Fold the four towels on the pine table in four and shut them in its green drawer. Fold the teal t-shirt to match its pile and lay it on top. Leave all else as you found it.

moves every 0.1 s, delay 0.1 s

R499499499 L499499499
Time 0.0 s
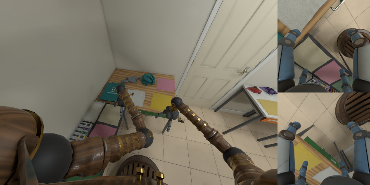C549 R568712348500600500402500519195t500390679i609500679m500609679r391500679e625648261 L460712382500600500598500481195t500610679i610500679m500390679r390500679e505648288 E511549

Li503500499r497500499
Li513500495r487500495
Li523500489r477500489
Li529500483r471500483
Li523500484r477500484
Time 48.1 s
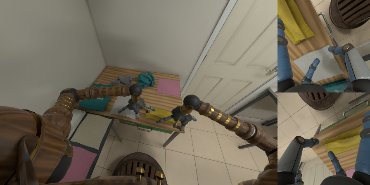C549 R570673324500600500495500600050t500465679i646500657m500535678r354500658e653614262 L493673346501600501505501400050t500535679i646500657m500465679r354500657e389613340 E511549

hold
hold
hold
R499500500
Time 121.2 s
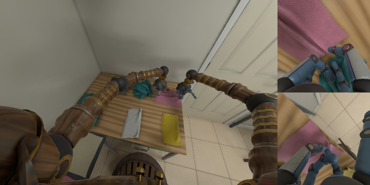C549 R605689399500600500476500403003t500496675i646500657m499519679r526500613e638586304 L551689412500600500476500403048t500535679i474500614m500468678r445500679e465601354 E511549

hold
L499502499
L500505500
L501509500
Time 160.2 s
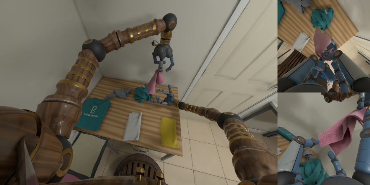C549 R542667388411459521523500597050t500465679i646500657m500535679r355500658e622623300 L537602398500600500524500597004t500507677i474500614m491483679r445500679e441552363 E511549

hold
hold
R496498499
R493496500
R490495501
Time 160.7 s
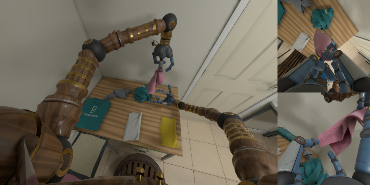C549 R541666388411459521523500597050t500465679i646500657m500535679r355500658e622622300 L537602398500600500524500597004t500507677i474500614m491483679r445500679e441552363 E511549

R488494501
R487494501
R487493501
R487493501e493497508
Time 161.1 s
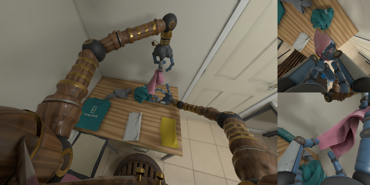C549 R537664389411459521523500597050t500465679i646500657m500535679r355500658e622622301 L538602398500600500524500597004t500507677i474500614m491483679r445500679e441552363 E511549

R488494501
R490495501
R492496500
hold
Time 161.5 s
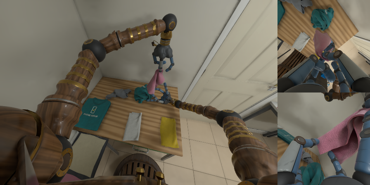C549 R532662390411459521523500597050t500465679i646500657m500535679r355500658e621620303 L538603398500600500524500597004t500507677i474500614m491483679r445500679e441553363 E511549

R498499499
hold
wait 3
Rt500505500m500495500
hold
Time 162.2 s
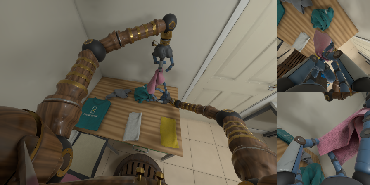C549 R532662391411459521523500597048t500466679i646500657m500534679r355500658e621620303 L538603398500600500524500597004t500507677i474500614m491483679r445500679e441553363 E511549

Rt500506500m500495500
Rt500506500m500495500
Rt500505500m500495500
Rt500506500m500495500
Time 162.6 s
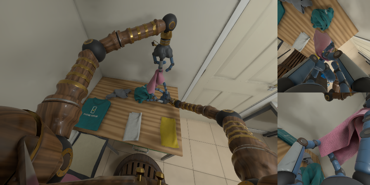C549 R532662391411459521523500597034t500474679i646500657m500528679r355500658e621620303 L538602398500600500524500597004t500507677i474500614m491483679r445500679e441553363 E511549

Rt500506500m500495500
Rt500506500m500495500
Rt500506500m500495500
Rt500506500m500494500
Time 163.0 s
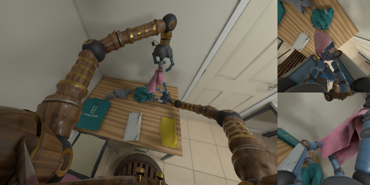C549 R532662391411459521523500597021t500481679i646500657m500522679r355500658e621620303 L538603398500600500524500597004t500507677i474500614m491483679r445500679e441553363 E511549

Rt500506500m500494500
Rt500506500m500494500
Rt500506499m500494499
Rt500506499m500494499
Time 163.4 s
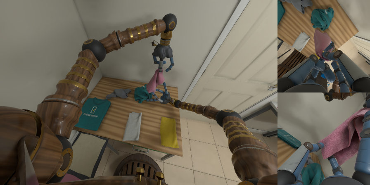C549 R532662391411459521523500597007t500489679i646500657m500516679r355500658e621620303 L538603398500600500524500597004t500507677i474500614m491483679r445500679e441553363 E511549

Rt500506500m500494500
Rt500505500m500495500
Rt500506500m500494499
Rt500507499m500491500
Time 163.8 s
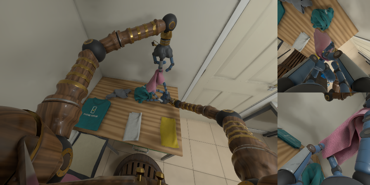C549 R532662391411459521523500597002t500492681i646500657m500513681r355500658e621620303 L538603398500600500524500597004t500507677i474500614m491483679r445500679e441553363 E511549

Rt500509497i499500501m500489495
Rt500519490i494500505m500476485r505500505
Rt500529484i493500506m500465474r508500506
Rt500530482i492500506m500461471r508500506
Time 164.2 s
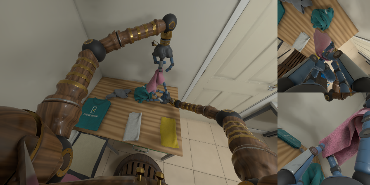C549 R532662391411459521523500597000t500494682i642500661m500513682r358500661e621620303 L538603398500600500524500597004t500507677i474500614m491483679r445500679e441553363 E511549

Ri492500506r508500506
Ri492500506r508500506
Ri492500505r508500505
Ri492500505r508500505
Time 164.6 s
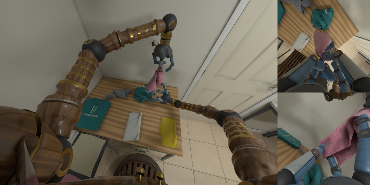C549 R532662391411459521523500597000t500495682i633500668m500513682r368500669e621620303 L538603398500600500524500597004t500507677i474500614m491483679r445500679e441553363 E511549

Ri492500505r508500505
Ri492500505r508500505
Ri491500505r509500505
Ri492500504
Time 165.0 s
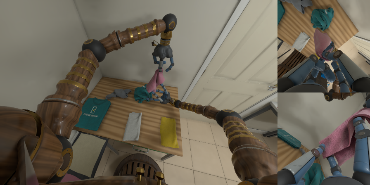C549 R532662391411459521523500597000t500495682i623500674m500513682r378500674e621620303 L538602398500600500524500597004t500507677i474500614m491483679r445500679e441553363 E511549

Rr505500502
Ri496500502r504500502
Ri497500501
hold
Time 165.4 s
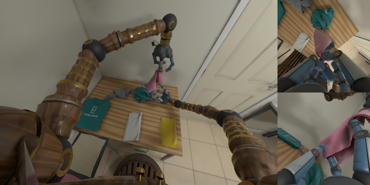C549 R532662391411459521523500597000t500495682i617500677m500513682r384500677e621620303 L538603398500600500524500597004t500507677i474500614m491483679r445500679e441553363 E511549

hold
hold
hold
hold
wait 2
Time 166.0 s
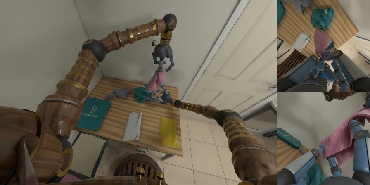C549 R532662391411459521523500597000t500495682i615500677m500513682r384500677e621620303 L538603398500600500524500597004t500507677i474500614m491483679r445500679e441553363 E511549

hold
hold
hold
R501496499499503498500 L494499499
R505493498498506496500 L488500499500498500500
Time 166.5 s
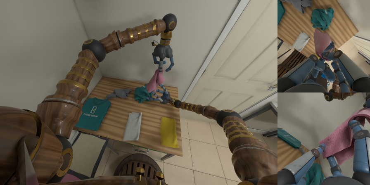C549 R532662391411460523524500597000t500495682i615500677m500513682r384500677e623620302 L537603398500600500524500597004t500507677i474500614m491483679r445500679e440553363 E511549

R509489496497509493500 L482501500500496500500
R511487495496511491500 L478501500500495500500e484503500
R512486495496512490500 L477501500500495500500e482501499
R512486495496513489500 L477501501500494500500e483503499
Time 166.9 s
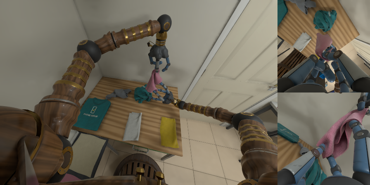C549 R536657390412472539540502592000t500495681i615500677m500513682r384500677e638611291 L529603399500600500517500598004t500507677i474500614m491483679r445500679e432553363 E511549

R512487495495513489500 L477501501500494500500e484504499
R512486495495512490500 L478502501500495500500e483502498
R510486495496511489500 L480502501499495500500
R508486496497511488500t500528483 L482501500499494500500
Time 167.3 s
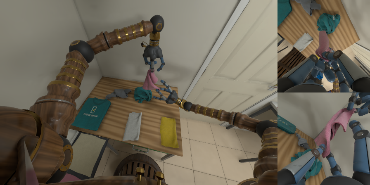C549 R542652389418489556556500583000t500495681i615500677m500513682r384500677e651604277 L520604400500600500509500600005t500507677i474500614m491483680r445500679e424554362 E511549

R506486496498510487500 L485501499500494500500
R505486496499508486500 L487501500500493500500
R504486496499508486500 L489501500500493500500
R503486497498508486500 L490501500500493500500m508511495
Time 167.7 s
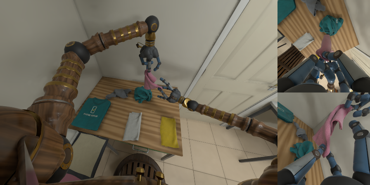C549 R545647388426507567566489574000t500496681i615500677m499514682r384500677e657605264 L514605401500600500498500600005t500507677i474500614m492483680r445500679e419555361 E511549

R502486496498508486500 L490501500500493500500
R502485496499508485500 L490501500500494500500
R502486497499508485500 L490501499500494500500
R503486497499508486500 L490501499500493500500
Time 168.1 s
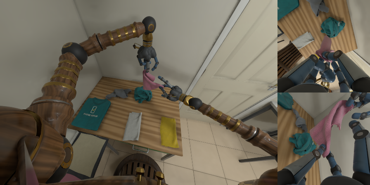C549 R547642388438524575571475566000t500496681i615500677m499514682r384500677e654618252 L511606401500600500488500599005t500507677i474500614m493483680r445500679e416556361 E511549

R503487497498508486500 L490501500500493500500
R502487497498508485500 L490501500500493500500
R501486497499508485500 L491501500500494500500e496497499
R502485498499508486500 L491502500500493500500e496498499
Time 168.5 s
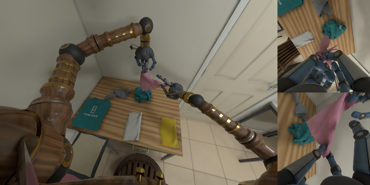C549 R549637387454538581571461559000t500496681i615500677m499514682r384500677e650625252 L507607401500600500478500597005t500507677i474500614m493482680r445500679e413556360 E511549

R503484498496505487500 L491502499500491500500
R502484498493501487500 L492504499500489500500
R503483499491498487500 L494505499500487500500
R503482500490497487500 L494506498500486500500
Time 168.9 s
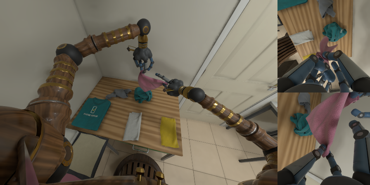C549 R552631386465553578564453561000t500496681i615500677m499514682r384500677e654612264 L504609402500600500462500592006t500507677i474500614m494482680r445500679e410557360 E511549

R503481500489496488500 L494506498500486500500
R502480499489496488500e506434535 L494506499500486500500
R502480498489496487500 L493506499500486500500
R502481499489496487500 L493506498500486500500
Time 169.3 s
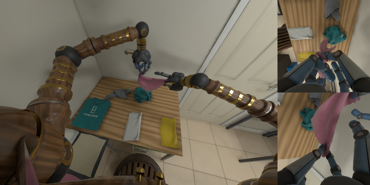C549 R554623386473570566551453571000t500496681i615500677m498514682r384500677e657585278 L502612401500600500442500582006t500508677i474500614m495482680r445500679e407559359 E511549

R502482500489496488500 L494507498500486500500e497502499
R502483500489496489500 L496506498500485500500
R501484500489495495500 L497505498500485500500
R501486500489494501500e495482509 L498505497500484500500
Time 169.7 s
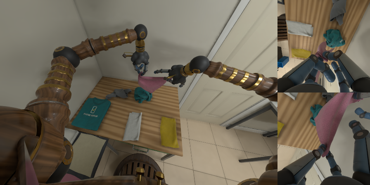C549 R555616385480583552540459582000t500496681i615500677m498514682r384500677e654566287 L500615401500600500425501567006t500508677i474500614m497482680r445500679e406560358 E511549

R502488500490494503500e496489506 L499506496500484500500e502502501
R501488500490495504500e496495507 L499506496500484500500e500504500
R500489500490495504500 L498505497500484500500
R500489500490494504500 L499504498500484500500
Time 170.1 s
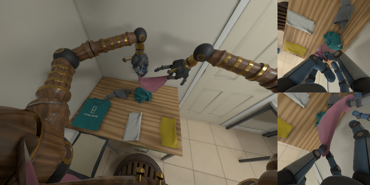C549 R555612385471588537534474590000t500496681i615500677m498513682r384500677e652563290 L500618400500600500411500546006t500508677i474500614m498482681r445500679e404561358 E511549

R500489500490494504500 L499505497500483500500
R500489500490494504500 L499506496500483500500
R499489501490494504500 L499505496500484500500
R499490501490495504500 L499505497500485500500
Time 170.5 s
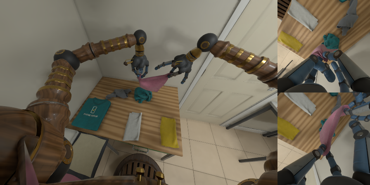C549 R555607385463591520527490596000t500496681i615500677m498513682r384500677e649563294 L500621399500600500402500522006t500508677i474500614m499482681r445500679e404563358 E511549

R499491500492496503500e490497513 L499504498500487500500e502501501
R500493499494497502500 L499503498500491500500
R500496499
L499500498500499500500
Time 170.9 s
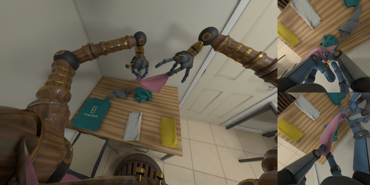C549 R555605385459591510523500597000t500496681i615500677m498513682r384500677e647562297 L500622399500600500400500508006t500508677i474500614m500482681r445500679e404563357 E511549

L499499498
hold
hold
hold
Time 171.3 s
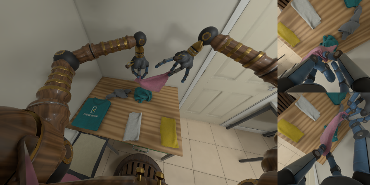C549 R555605385459591510523499597000t500496681i615500677m498513682r384500677e647562297 L500622399500600500400500508006t500508677i474500614m500482681r445500679e404563358 E511549

hold
hold
hold
hold
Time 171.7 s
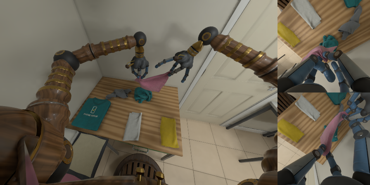C549 R555605385459591510523499597000t500496681i615500677m498513682r384500677e647562297 L500622399500600500400500508006t500508677i474500614m500482681r445500679e404563357 E511549

hold
hold
hold
hold
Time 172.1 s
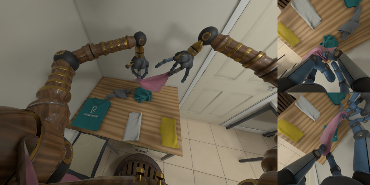C549 R555605385459591510523499597000t500496681i615500677m498513682r384500677e647562297 L500622399500600500400500508006t500508677i474500614m500482681r445500679e404563358 E511549

hold
Lt500507500m500494500
hold
Lt500507500
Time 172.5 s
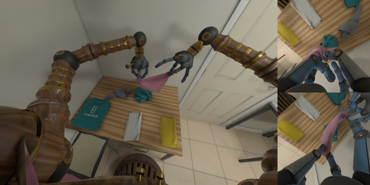C549 R555605385459591510523499597000t500496681i615500677m498513682r384500677e647562297 L500622399500600500400500508015t500513677i474500614m499478680r445500679e404563358 E511549

Lt500508500m501494500
Lt500508500m501494500
Lt500508500m500494500
Lt500508499m500494499
